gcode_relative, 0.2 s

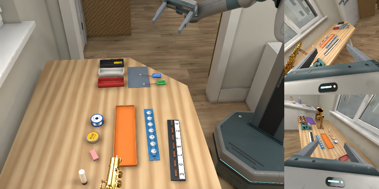R 558 -401 304, 90 27 -34, 34 -93 14, 111. L 686 215 232, 25 -91 -34, -93 -13 -35, 128. Camera 1306 274 774, -51 -57 -65, -75 67 0

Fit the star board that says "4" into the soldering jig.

T1 G91 G1 X30.0 Y22.4 Z-22.5 A-1.8 B4.3 C2.3 S99.7
